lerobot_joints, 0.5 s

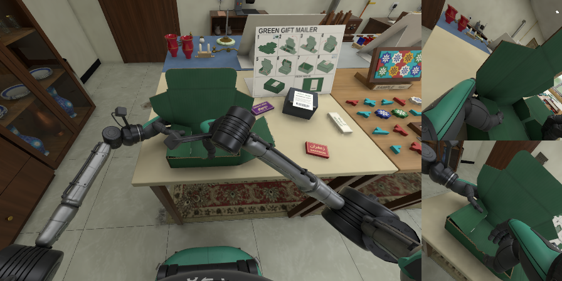R joints 39 24 -50 129 14 -100 50, 418 -14 898, 2 2 -100, 98 18 2, 32, tips 15 23 124, 21 70 125, 4 70 125, -13 71 122, -28 73 110. L joints 22 26 -16 88 93 -52 14, 540 76 862, -15 -95 -28, -99 14 7, 38, tips 23 -23 124, 21 -76 126, 4 -77 126, -13 -101 122, -27 -90 109. Torso joints 235. Base. Head -3 43. Camera 139 -4 1281, 63 -4 -77, -5 -100 1
{"right_j1.pos": 39.1, "right_j2.pos": 23.6, "right_j3.pos": -49.9, "right_j4.pos": 129.1, "right_j5.pos": 14.4, "right_j6.pos": -100.4, "right_j7.pos": 49.8, "right_grip.pos": 34, "right_thumb_x.pos": 14.6, "right_thumb_y.pos": 22.6, "right_thumb_z.pos": 124.0, "right_index_x.pos": 20.9, "right_index_y.pos": 70.0, "right_index_z.pos": 125.2, "right_middle_x.pos": 3.6, "right_middle_y.pos": 70.1, "right_middle_z.pos": 124.9, "right_ring_x.pos": -12.8, "right_ring_y.pos": 70.9, "right_ring_z.pos": 121.5, "right_little_x.pos": -27.5, "right_little_y.pos": 72.9, "right_little_z.pos": 109.6, "left_j1.pos": 22.2, "left_j2.pos": 25.7, "left_j3.pos": -15.5, "left_j4.pos": 88.1, "left_j5.pos": 93.5, "left_j6.pos": -51.5, "left_j7.pos": 14.1, "left_grip.pos": 39, "left_thumb_x.pos": 22.6, "left_thumb_y.pos": -23.4, "left_thumb_z.pos": 124.0, "left_index_x.pos": 21.3, "left_index_y.pos": -76.1, "left_index_z.pos": 125.7, "left_middle_x.pos": 4.4, "left_middle_y.pos": -76.5, "left_middle_z.pos": 125.5, "left_ring_x.pos": -12.6, "left_ring_y.pos": -100.6, "left_ring_z.pos": 121.8, "left_little_x.pos": -27.4, "left_little_y.pos": -90.3, "left_little_z.pos": 108.8, "t1.pos": 235.3, "forward.pos": 0.0, "left.pos": 0.0, "turn_left.pos": 0.0, "pan.pos": -3.0, "tilt.pos": 43.1}

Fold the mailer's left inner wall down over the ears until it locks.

{"right_j1.pos": 38.0, "right_j2.pos": 30.1, "right_j3.pos": -46.7, "right_j4.pos": 130.7, "right_j5.pos": 23.2, "right_j6.pos": -82.8, "right_j7.pos": 36.4, "right_grip.pos": 45, "right_thumb_x.pos": 14.7, "right_thumb_y.pos": 17.1, "right_thumb_z.pos": 124.1, "right_index_x.pos": 21.0, "right_index_y.pos": 75.6, "right_index_z.pos": 125.3, "right_middle_x.pos": 3.5, "right_middle_y.pos": 75.7, "right_middle_z.pos": 125.0, "right_ring_x.pos": -12.8, "right_ring_y.pos": 76.5, "right_ring_z.pos": 121.6, "right_little_x.pos": -27.3, "right_little_y.pos": 78.5, "right_little_z.pos": 109.6, "left_j1.pos": 21.8, "left_j2.pos": 25.1, "left_j3.pos": -15.2, "left_j4.pos": 87.3, "left_j5.pos": 94.4, "left_j6.pos": -51.8, "left_j7.pos": 12.3, "left_grip.pos": 37, "left_thumb_x.pos": 15.1, "left_thumb_y.pos": -23.3, "left_thumb_z.pos": 123.9, "left_index_x.pos": 21.2, "left_index_y.pos": -73.8, "left_index_z.pos": 125.6, "left_middle_x.pos": 4.4, "left_middle_y.pos": -72.8, "left_middle_z.pos": 124.2, "left_ring_x.pos": -12.5, "left_ring_y.pos": -101.4, "left_ring_z.pos": 121.1, "left_little_x.pos": -27.5, "left_little_y.pos": -90.4, "left_little_z.pos": 109.2, "t1.pos": 234.9, "forward.pos": 0.1, "left.pos": 0.1, "turn_left.pos": 0.0, "pan.pos": -2.8, "tilt.pos": 43.1}
